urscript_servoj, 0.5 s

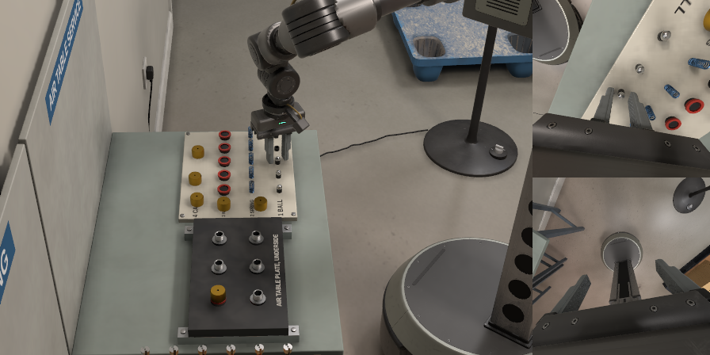R joints 122 10 -84 137 -73 29 -137, 310 -66 1236, 0 0 -100, 0 -100 0, 110. L joints 80 70 -119 102 -53 -11 -92, 375 503 883, 0 0 -100, 52 85 0, 26. Torso joints 870. Camera -546 1775 2088, 47 -62 -63, -80 -60 1
servoj([2.1288, 0.1728, -1.4701, 2.3875, -1.2690, 0.5063, -2.3888]) # right
rq_move(0) # right
servoj([1.3895, 1.2165, -2.0746, 1.7876, -0.9214, -0.1947, -1.5982]) # left
rq_move(195) # left
set_torso([0.870])

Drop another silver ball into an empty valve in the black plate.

rq_move(235) # left
